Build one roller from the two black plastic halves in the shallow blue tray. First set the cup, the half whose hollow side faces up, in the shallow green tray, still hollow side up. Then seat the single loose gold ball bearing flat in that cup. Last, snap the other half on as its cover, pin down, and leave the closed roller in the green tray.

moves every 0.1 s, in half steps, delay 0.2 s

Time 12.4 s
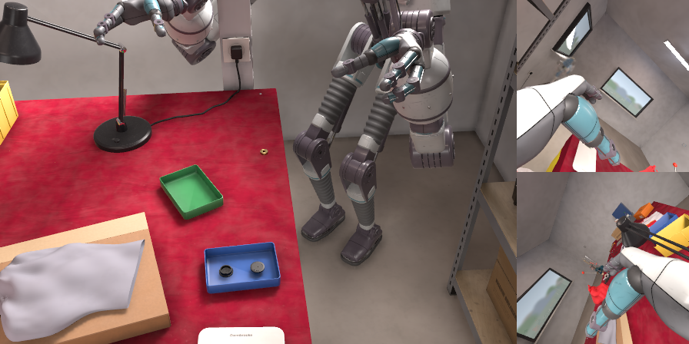C539 R425645562498510401400502502119t521486652i530630654m506630655e443721697 L548635483417517447451522584119t521513652i530370654m506370654e615738567

hold
R500494500e518514484 L500494500e483500504
R500478500e553530456 L502480501e455494510
R503462500499500502500e581532435 L502462501499500502500e436480517
R503446500e590516424 L502448501e429464516
R503436500e588500420 L502438501e429452511
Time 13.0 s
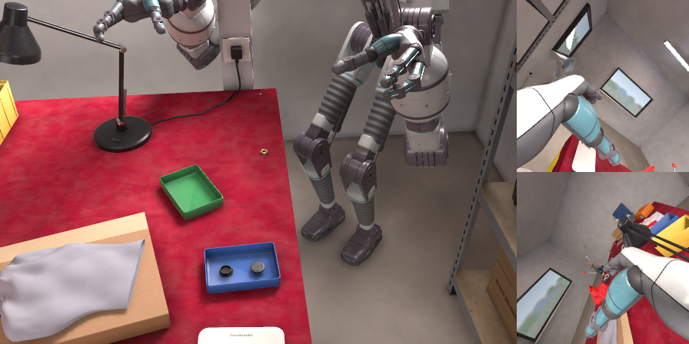C539 R425642563498510400400502502119t521486652i530630654m506630655e447723693 L549632483417517447451522584119t521513652i530370654m506370654e611737567

R504500495502500501500 L509494492e517494489
hold
hold
R500502500 L499504502
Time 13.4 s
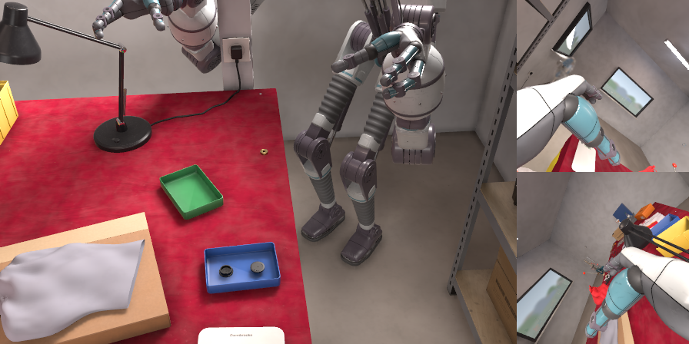C539 R425641563498510401400501502119t521486652i530630654m506630654e452725690 L549630483417517447450523584119t521514652i530370654m506370654e603737570

hold
Re493496505
Re476482519
R500500500e460468532
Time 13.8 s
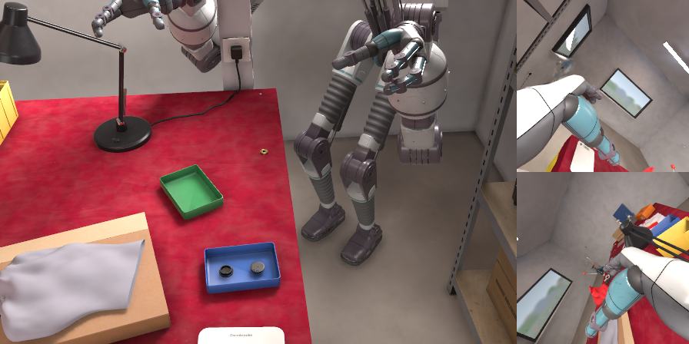C539 R424641563498510401400501502119t521486652i530630654m506630654e452724690 L549630483417517447451522584119t521514652i530370654m506370654e607736568

Re452458538
Re452456538
R499500502e462462530
Re477478518
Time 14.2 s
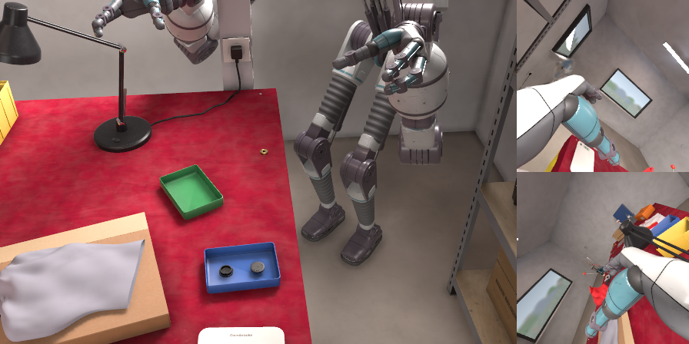C539 R424641563498510401400501502119t521486652i530630654m506630654e445719695 L549630483417516447451522584119t521514652i530370654m506370654e607736568

hold
hold
hold
Li499500500m500504500
Li497500500m500529496
